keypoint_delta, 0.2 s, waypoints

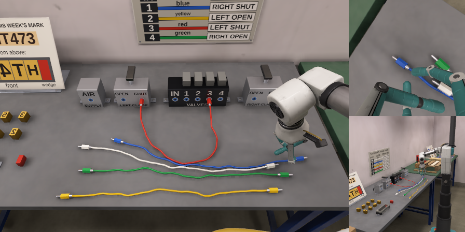R 370 687 397, 39 92 7, -91 40 -14, 44, tips 0 53 154, 14 8 200, -13 8 200. Base. Camera 1594, -1 78 63, 100 2 0

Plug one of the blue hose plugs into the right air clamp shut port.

R505515501496503498504499500t500500500i500500500m500500500
